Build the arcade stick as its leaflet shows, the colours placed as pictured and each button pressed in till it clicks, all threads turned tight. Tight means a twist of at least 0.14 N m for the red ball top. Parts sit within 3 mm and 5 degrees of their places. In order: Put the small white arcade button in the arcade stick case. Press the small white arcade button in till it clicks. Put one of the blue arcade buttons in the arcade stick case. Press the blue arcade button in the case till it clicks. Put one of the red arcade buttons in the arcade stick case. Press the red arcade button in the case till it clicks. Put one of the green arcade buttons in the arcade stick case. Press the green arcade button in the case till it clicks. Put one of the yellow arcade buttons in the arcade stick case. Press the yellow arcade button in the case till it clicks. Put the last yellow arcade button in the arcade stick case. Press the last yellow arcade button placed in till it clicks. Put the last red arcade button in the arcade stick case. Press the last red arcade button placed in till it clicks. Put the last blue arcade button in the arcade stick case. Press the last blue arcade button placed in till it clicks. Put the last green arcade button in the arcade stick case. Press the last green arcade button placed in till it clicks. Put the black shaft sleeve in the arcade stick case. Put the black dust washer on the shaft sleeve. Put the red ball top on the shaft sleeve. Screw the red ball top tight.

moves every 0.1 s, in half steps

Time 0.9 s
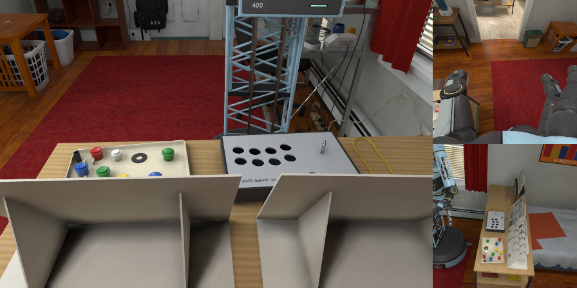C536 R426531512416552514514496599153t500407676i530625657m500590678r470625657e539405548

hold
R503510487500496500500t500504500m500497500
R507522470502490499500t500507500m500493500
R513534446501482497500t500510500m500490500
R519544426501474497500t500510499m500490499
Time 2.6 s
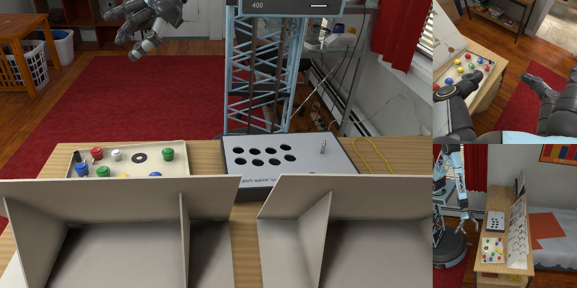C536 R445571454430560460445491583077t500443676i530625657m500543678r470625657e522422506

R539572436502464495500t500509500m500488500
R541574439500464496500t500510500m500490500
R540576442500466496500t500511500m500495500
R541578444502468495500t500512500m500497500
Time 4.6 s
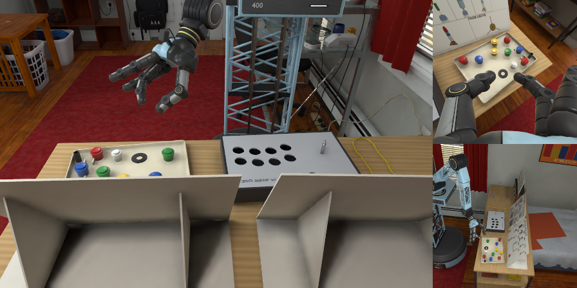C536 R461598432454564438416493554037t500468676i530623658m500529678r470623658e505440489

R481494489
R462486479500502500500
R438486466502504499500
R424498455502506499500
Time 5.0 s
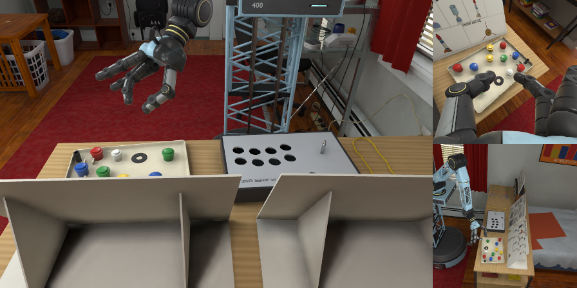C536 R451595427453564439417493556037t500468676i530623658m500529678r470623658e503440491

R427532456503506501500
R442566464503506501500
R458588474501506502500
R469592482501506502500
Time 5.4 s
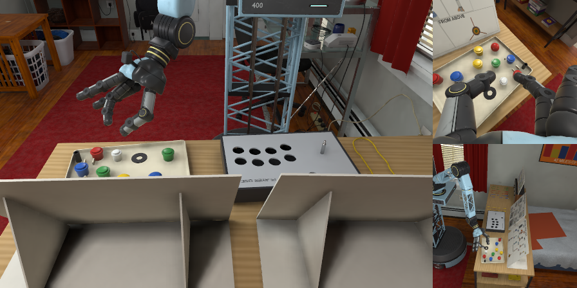C536 R440609420451565442420492559037t500468676i530623658m500529678r470623658e496451483

R479580488e483564457
R487560491500504500500
R496532496
R500512500
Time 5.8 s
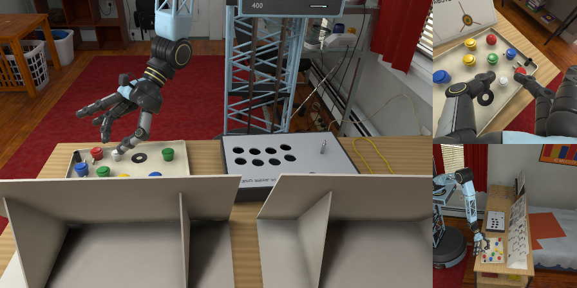C536 R437619418449565444421492561037t500468676i530623658m500529678r470623658e493463476

hold
hold
hold
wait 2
R498516501
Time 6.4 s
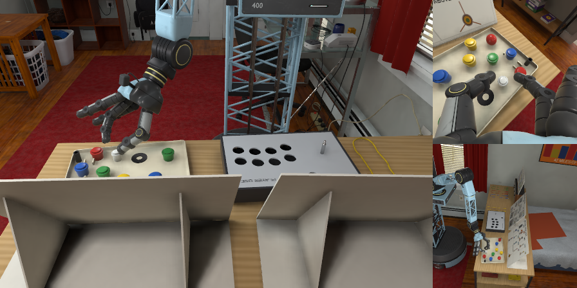C536 R437619418449565444421491561037t500468676i530623658m500529678r470623658e493463476

R498532501
R500540500
R503534501
R501520502
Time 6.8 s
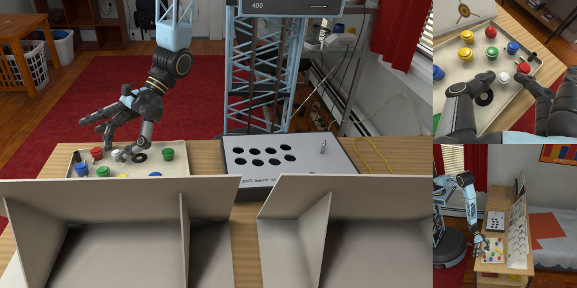C536 R437626418449565444421491561037t500468676i530623658m500529678r470623658e491468473

hold
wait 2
Rt500503500m500497500
Rt500507500m500493500
R500502500500502500500t500510500m500490500
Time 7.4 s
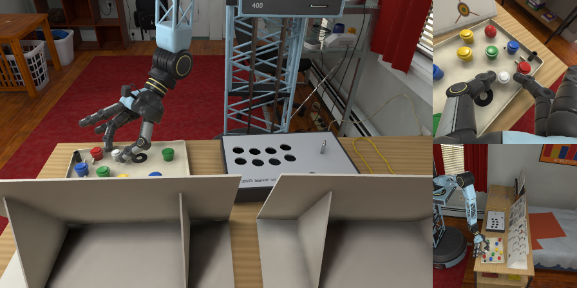C536 R437626418449565444421492561032t500471676i530623658m500526678r470623658e490469473

Rt500511500m500489500
R502502499t500501500m500498500
R500498500500502500500t500500499i500499501m500496498r500499501
R500482500i500497503r500497503
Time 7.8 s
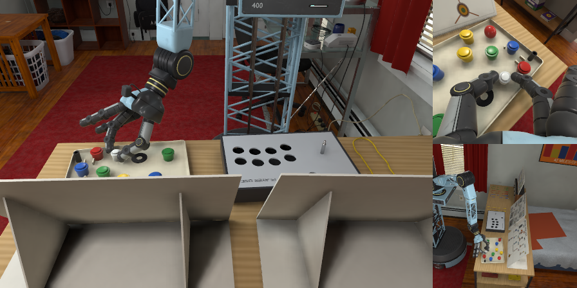C536 R437626418449565444422492562024t500475676i530623659m500522679r470623659e491469473

R502462499t500505499i500496504m500492498r500496504
R514452497500496500500t500506499i500496504m500494499r500496504
R532452493500494500500
R560456486500490500500
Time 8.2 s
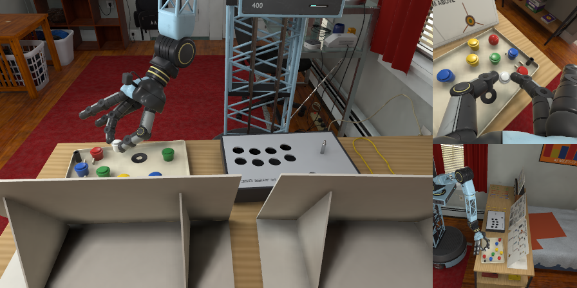C536 R440617418450565443421492561023t500476676i530618663m500522679r470618663e495461476

R585458482500484500500i500497502m500493498r500497502e553446512
R598460477500480500500i500496503r500496503e555448511
R600464477500480500500
R602472476500480500500i500496502r500496502
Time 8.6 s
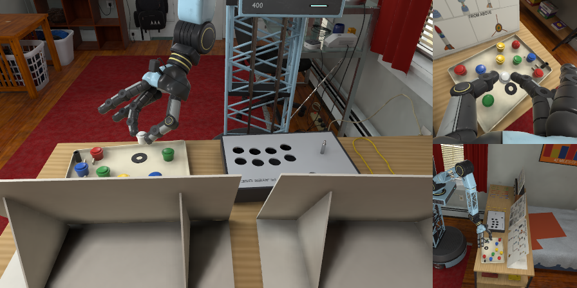C536 R460608413457565437414491550023t500476676i530614666m500522679r470614666e505451478

R605480477500480500500
R605484477500482500500i500497502r500497502
R605490477500482500500
R605494477500484500500
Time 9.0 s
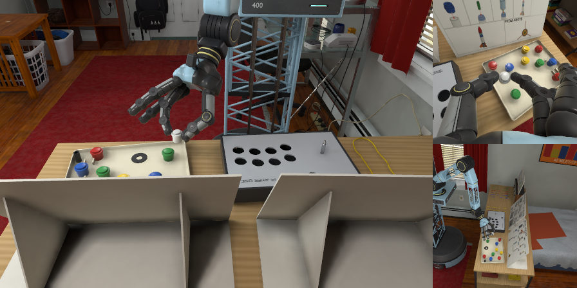C536 R482604408466565432408491538023t500476676i530611668m500522679r470611668e514447477

R605498474499484498500
R608500475501484497500e553488494
R606504476502484499500e556490492
R606506476500482500500e551494490
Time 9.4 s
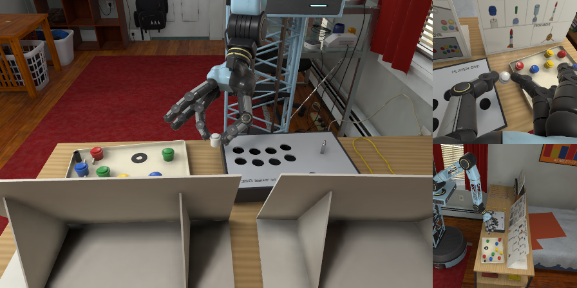C536 R505603403474566429404491527023t500476676i530610668m500522679r470610668e525446475

R606508476500482500500
R605510477500482500500
R606514476499482498500
R604518475499482498500
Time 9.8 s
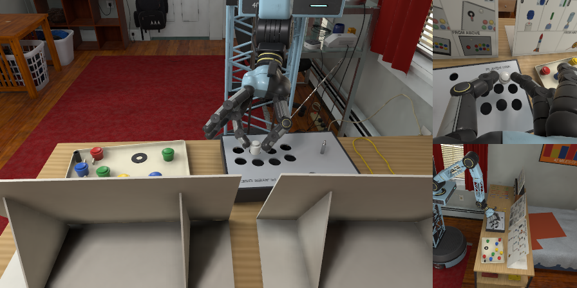C536 R527605398483566426401491515023t500476676i530610668m500522679r470610668e534447471

R604518475500480500500
R605522477500480500500
R601524478500482500500e546516484
R580522482500484500500e538512487
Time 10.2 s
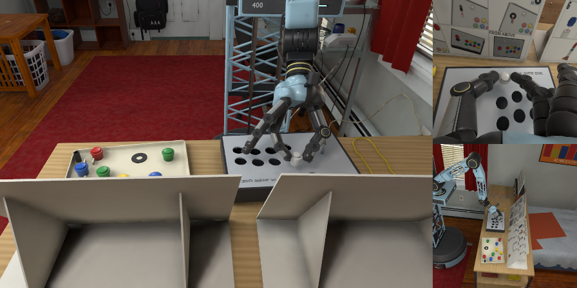C536 R549609393493566425400491501023t500476676i530610668m500522679r470610668e544452466

R560516486499488498500
R530510492499494498500
R508504498
hold
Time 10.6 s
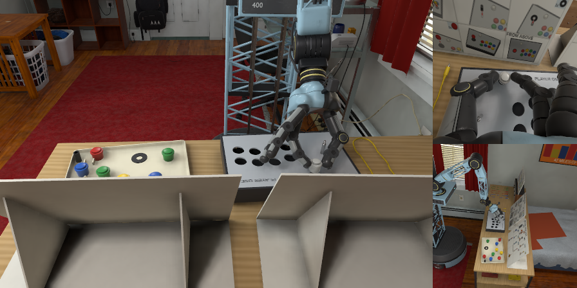C536 R557611391497565424400491496023t500476676i530610668m500522679r470610668e547454464

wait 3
R500502500
hold
hold
R500504500
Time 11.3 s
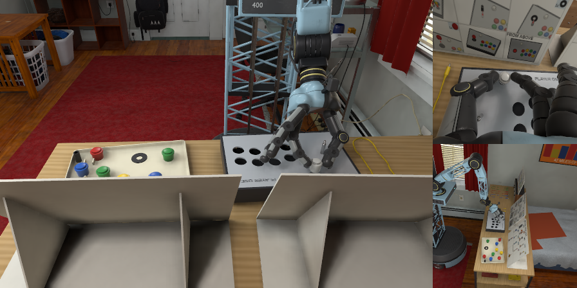C536 R557611391498565424400492496023t500476676i530610668m500522679r470610668e547454464

R500508500
R502514499
R501518497
R498522496
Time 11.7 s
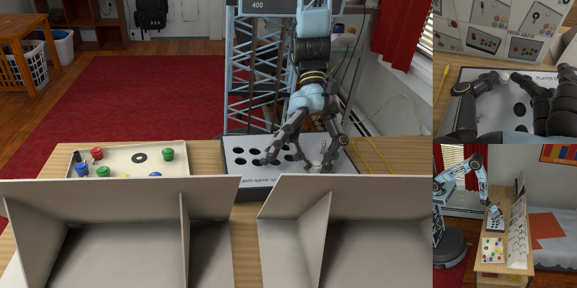C536 R558613391498565424400492496023t500476676i530610668m500522679r470610668e547456463

R497522495
R498514496
hold
hold
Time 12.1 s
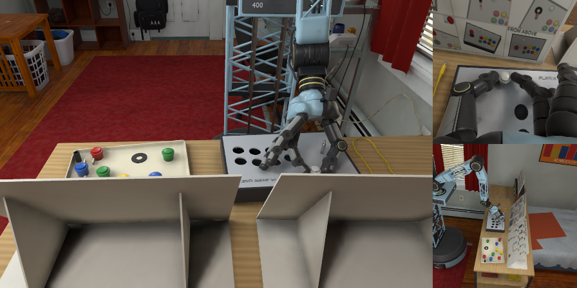C536 R557616390498565424400492496023t500476676i530610668m500522679r470610668e546458461

hold
hold
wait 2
Rt500502500m500496499
R500502500500502500500t500501500m500499500
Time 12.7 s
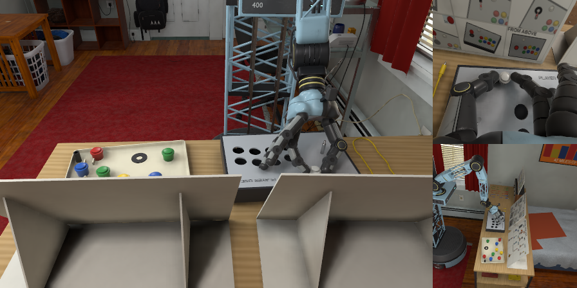C536 R557616390498565424400492496023t500476676i530610668m500522679r470610668e546458461

Rt500499500m500501500
R500502500500502500500
Rt500499500m500501500
R500502500500502500500t500498500m500501500
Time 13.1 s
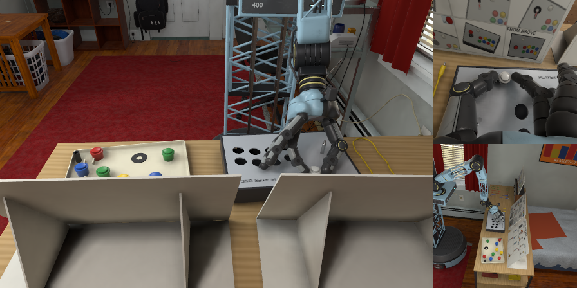C536 R557616390496565424400492497026t500474676i530610668m500524679r470610668e547458461

Rt500495499i500501499m500505499r500501499
Rt500494499i500507495m500506499r500507495
Rt500496499i500511492r500511492
Rt500498500i500511492m500502500r500511492
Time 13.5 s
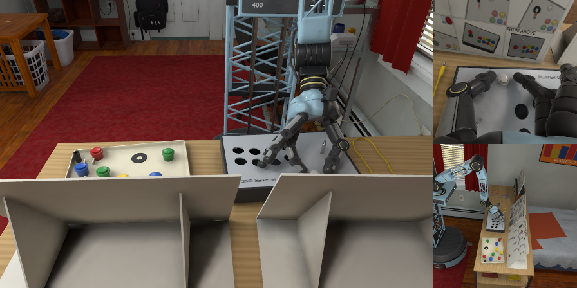C536 R557616390496565424400492498036t500469676i530616664m500529678r470616664e548458461

Ri500507494r500507494
Ri500504496r500504496
R498500501t500498500i500502498m500502500r500502498
R489488501500502504500t500497500i500503497m500503500r500503497
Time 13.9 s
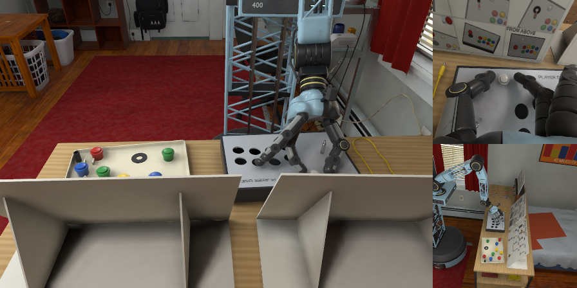C536 R557616390496565424400492498038t500468676i530620661m500530678r470620661e547458461

R479478504499502507500i500503497r500503497
R465480506499500507500i500505496r500505496
R452492506499500507500i500505496r500505496
R462506504501500506500
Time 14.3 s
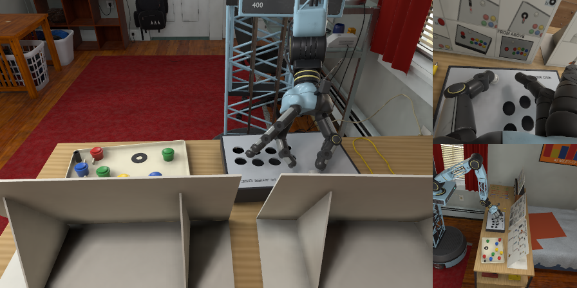C536 R550612391492565424401486499043t500466676i530622660m500532678r470622660e547455464

R484516504i500503497r500503497
R496520502
R498520501
R496520502
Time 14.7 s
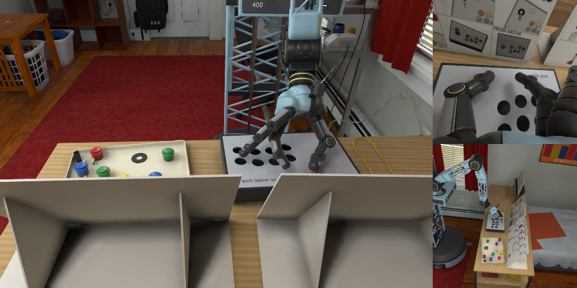C536 R549614392492564424401486499042t500467675i530624657m500532678r470625657e545457462

hold
Rt500498501
hold
R498514501
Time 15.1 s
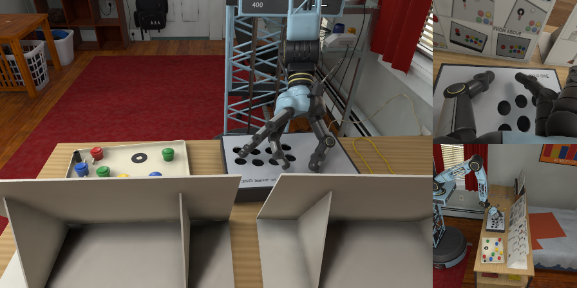C536 R549614392493564423401487499042t500467675i530625657m500532678r470625657e544457462

R496496500t500498502
R487478502
R464466505502508504500t500499501
R435464508500520500500t500501500e500460531
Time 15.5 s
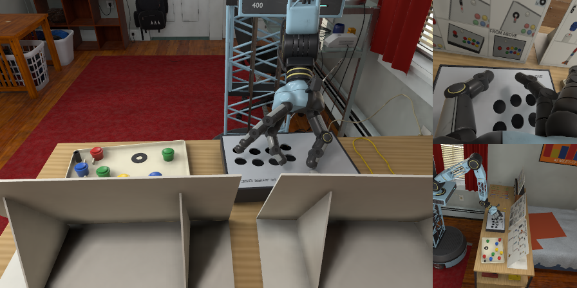C536 R545610392490565425401486501044t500465677i530625657m500532678r470625657e544453465

R411472506498526501500t500501499
R399478508498530501500
R393480509498532501500
R391482510498534501500
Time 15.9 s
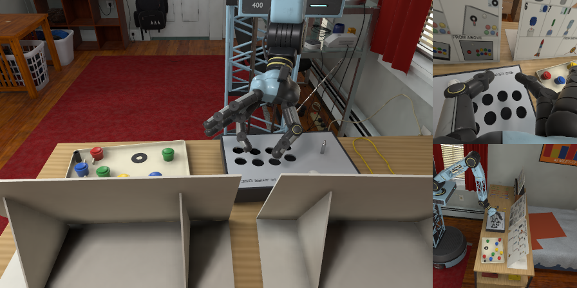C536 R524604394475564427403486521043t500466676i530625657m500532678r470625657e541448469

R393488509498532501500
R393492509500532500500
R391494510499530498500
R391496510498528501500e479496508
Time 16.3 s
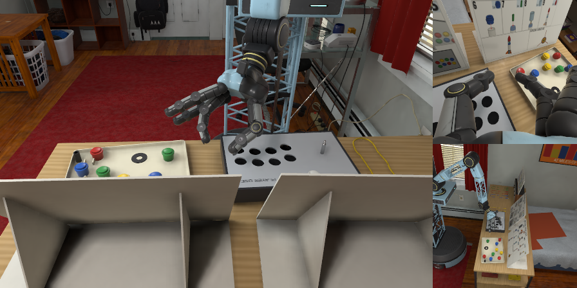C536 R501602396460564434410487543043t500466676i530625657m500532678r470625657e535447471

R388500509498526501500e479500504
R390502508498526501500
R390504508500526500500
R391508510500528500500
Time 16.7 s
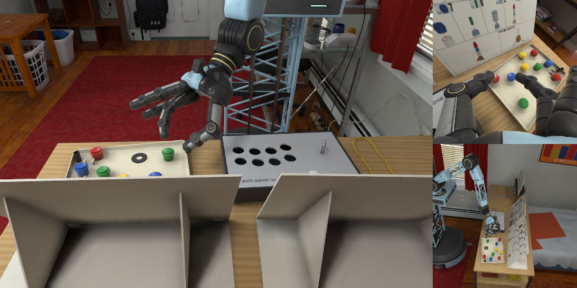C536 R477602398448563443420488559043t500466676i530625657m500532678r470625657e529449470

R393512509498530501500
R393518509498530501500
R394524508498530501500
R394528508500530500500
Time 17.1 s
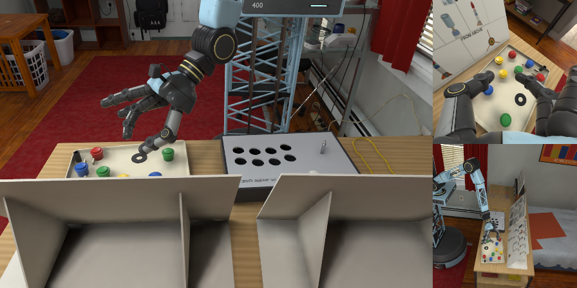C536 R454605400437563454435489575043t500466676i530625657m500532678r470625657e524456467

R397534509499530498500e490544471
R397538509497530499500e493552468
R401544507498530501500e490560467
R405548507498530501500
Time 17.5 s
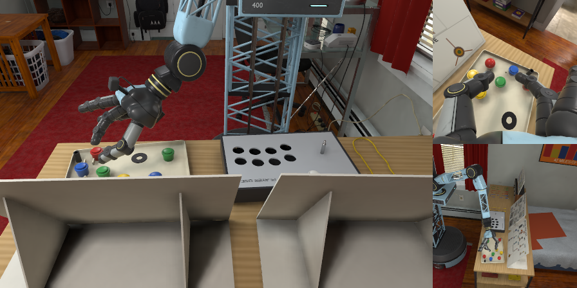C536 R432613402429563468452490587043t500466676i530625657m500532678r470625657e520467460

R422542505500524500500
R444530504500516500500
R471516501501508502500
R492508502501504502500
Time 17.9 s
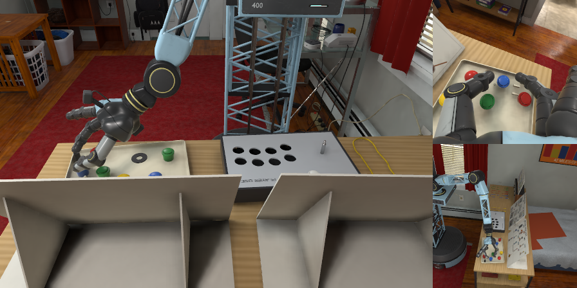C536 R419619403426563478464490593043t500466676i530625657m500532678r470625657e518478456

hold
hold
hold
hold
hold
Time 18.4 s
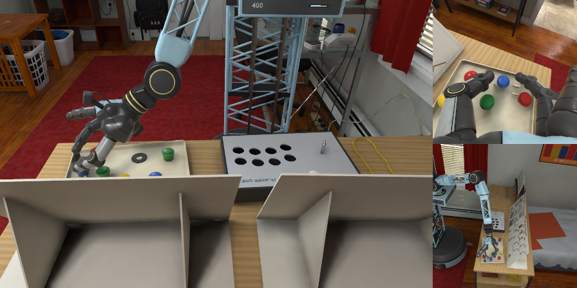C536 R420619403425563478465490593043t500466676i530625657m500532678r470625657e518478455

R499518503
R499532503
R499540503
R500534500
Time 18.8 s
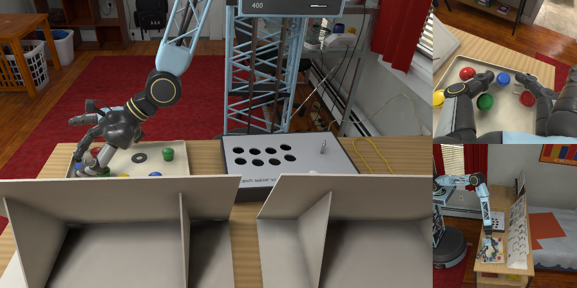C536 R419625403425563478465490593043t500466676i530625657m500532678r470625657e517482454

R500520500
hold
R500502500
hold
Rt500502500m500498500
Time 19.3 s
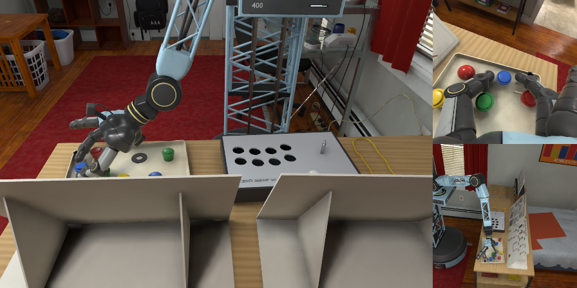C536 R419627403425563478465490593043t500466676i530625657m500532678r470625657e516484453

Rt500505500m500494500
R500502500500502500500t500509500m500491500
Rt500511500m500489500
Rt500511500m500494500
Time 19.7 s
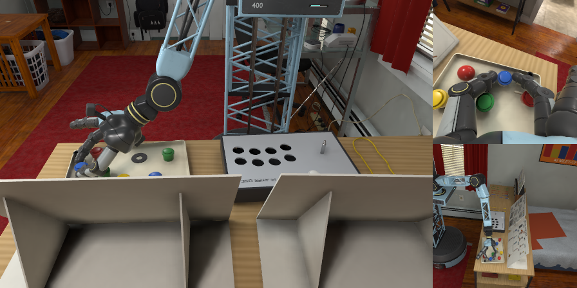C536 R419627403425563479465490593029t500473676i530625657m500525679r470625657e517484453

R501502502500502500500t500501499i500499501m500496498r500499501
R500498500i500495505m500494497r500495505
R500482500i500493506r500493506
R503462501t500502499i500493506r500493506
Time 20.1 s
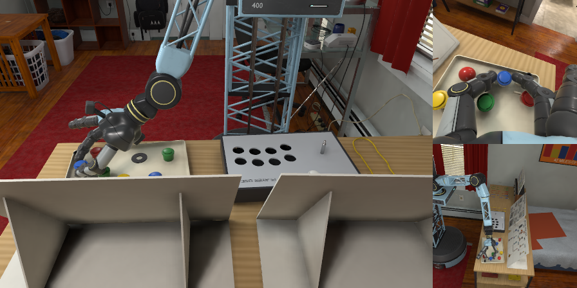C536 R419624403425563479466490594030t500471676i530619662m500524678r470619662e517483453

R514450502500496500500m500496499r500495504
R530450501500490500500i500496503r500496503
R555452503500482500500
R580452503500474500500r500497502
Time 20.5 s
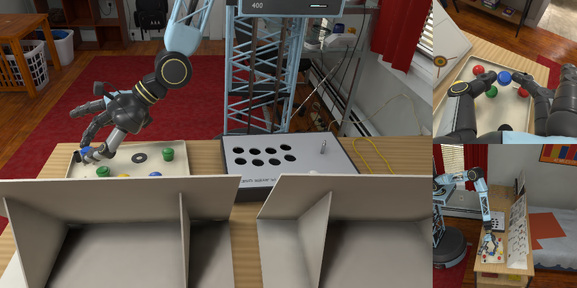C536 R428613403427563472457490590030t500472676i530615665m500524678r470615665e520471458

R596456503500468500500i500498501r500497502
R598464504500466500500
R600474503499466498500i500497502r500497502
R604480502499466498500
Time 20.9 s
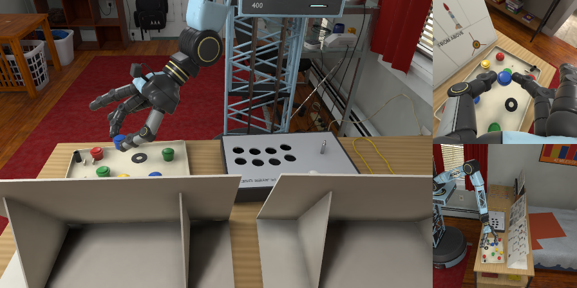C536 R450605404436563455437490577030t500472676i530612667m500524678r470612667e521457467

R606488501500468500500
R606496503500470500500
R607502500500472500500
R606504501499472498500e521478512
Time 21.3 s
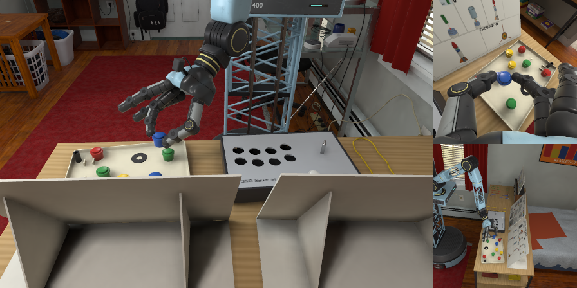C536 R473604404447562443422490562030t500472676i530611668m500524678r470611668e524450471

R606508501499470498500
R606512503500468500500
R604518502500468500500
R604522502500468500500
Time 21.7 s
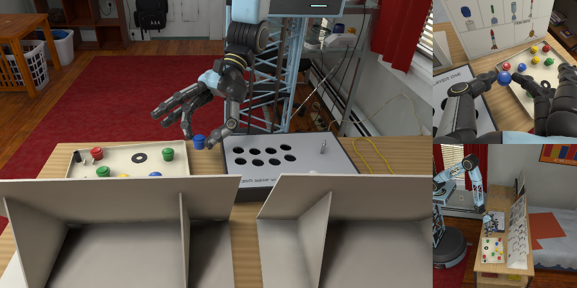C536 R495606404461563433410490543030t500472676i530611668m500524678r470611668e527449471

R604526502499466498500
R598528500499468498500
R580526500499474498500
R558522500500480500500
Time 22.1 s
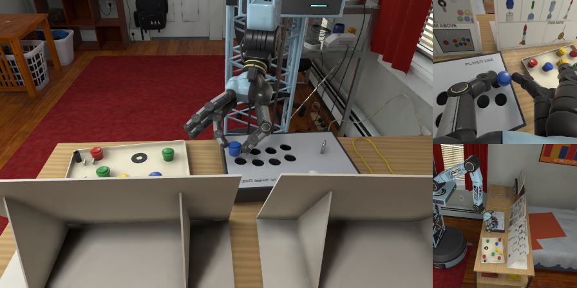C536 R514611404475562426403490524030t500472676i530611668m500524678r470611668e529453468

R531514500
hold
hold
R498502501499498498500
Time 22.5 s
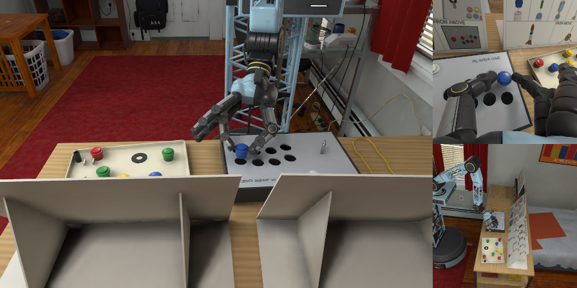C536 R517611404478562425403490521030t500472676i530611668m500524678r470611668e530454466

hold
hold
hold
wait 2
R500504500
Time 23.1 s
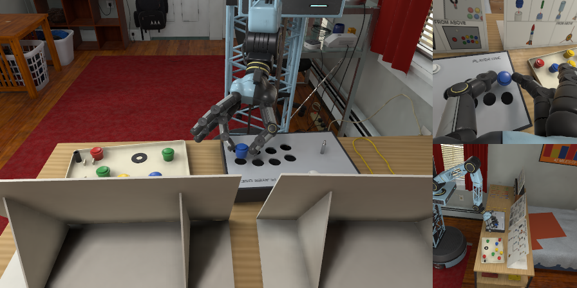C536 R517611404479562425403491520030t500472676i530611668m500524678r470611668e529454467

R502508499
R501514497
R498516496
R497520495
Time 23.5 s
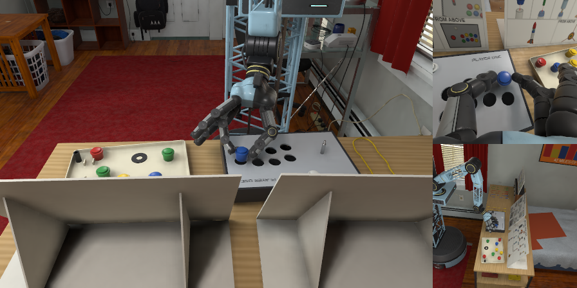C536 R517614404478562425403491520030t500472676i530611668m500524678r470611668e528456465

R497520495e508508494
R498514496e510502497
Re505494502
hold
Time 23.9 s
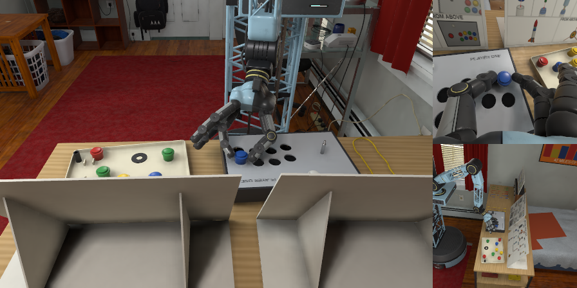C536 R517616403478562425403491520030t500472676i530611668m500524678r470611668e529459463

hold
R500504500
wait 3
Rt500502500m500498500
R500502500500502500500t500501500m500499500
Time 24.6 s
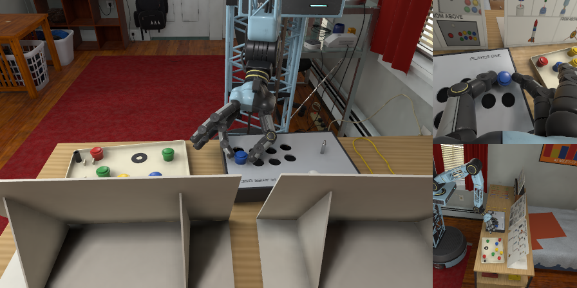C536 R517616403478562425403491520030t500472676i530611668m500525678r470611668e529459463

Rt500499500m500501500
hold
R500502500500502500500t500498500m500501500
Rt500498500m500501500
